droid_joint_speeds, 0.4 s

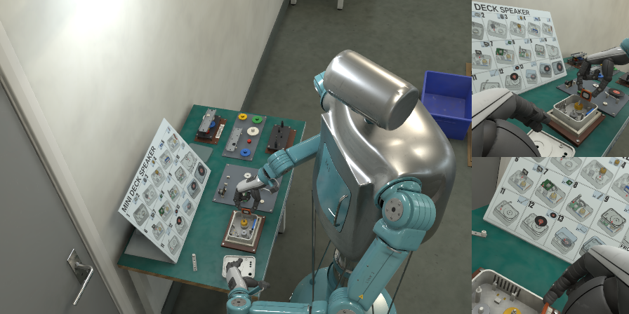R joints -21 15 -15 125 -13 -61 62, 338 -200 878, 17 29 -94, 86 -51 0, 17, tips 15 24 124, 16 69 125, 7 45 63. L joints 35 22 -38 67 93 -80 -28, 390 78 927, -64 -38 -67, -51 86 0, 96, tips 15 12 123, 21 -106 124, 4 -106 125. Torso joints 427. Base. Camera 556 856 2367, -12 -65 -75, -97 25 -6

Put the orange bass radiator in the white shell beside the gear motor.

[-0.03, -0.03, 0.00, -0.09, -0.06, 0.12, 0.04, 0.98, 0.000, 0.000, 0.000, 0.000, 0.000, 0.000, 0.000, 0.000, 0.000, 0.00, 0.00, 0.00, 0.00, 0.00, 0.00, 0.00, 0.00, 0.000, 0.000, 0.000, 0.000, 0.000, 0.000, 0.000, 0.000, 0.000, 0.000, 0.000, 0.000, 0.000]
